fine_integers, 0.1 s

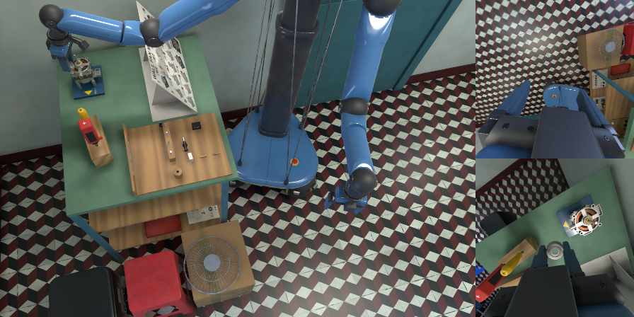R 246 -828 249, 2 -12 -99, -100 -10 -1, 33. L 595 231 130, 0 0 -100, 0 -100 0, 94. Base. Camera 1103 -108 1356, -46 -3 -89, -15 99 4
24628,-82766,24867,22700,-20564,1526,3278,59467,23129,12976,31412,0,-8,9400,0,0,0

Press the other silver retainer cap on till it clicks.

19947,-84455,23330,22623,-20665,1328,14,59468,23147,12980,31417,0,-4,9400,-3,1,-4
